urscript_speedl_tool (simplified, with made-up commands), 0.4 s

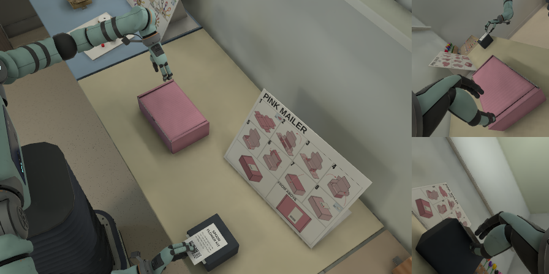R -43 1130 361, 88 39 28, 34 -91 22, 18, tips 13 25 104, 17 55 105, 4 56 105. L -157 1056 979, 1 100 -2, -63 2 78, 43, tips 12 -11 105, 17 -67 105, 4 -68 105. Base. Camera 1207, 0 83 56, 100 0 0

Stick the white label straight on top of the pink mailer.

right: speedl(in_tool([0.000, 0.000, 0.000, 0.00, 0.00, 0.00]), a=5)
right: rq_move(230)
right: set_thumb([0.000, 0.012, 0.000])
right: set_index([0.000, -0.013, 0.001])
right: set_middle([0.000, -0.015, 0.000])
left: speedl(in_tool([0.000, 0.000, 0.000, 0.00, 0.00, 0.00]), a=5)
left: rq_move(116)
left: set_thumb([0.000, 0.000, 0.000])
left: set_index([0.000, 0.000, 0.000])
left: set_middle([0.000, 0.000, 0.000])
set_base([0.000, 0.000, 0.000])
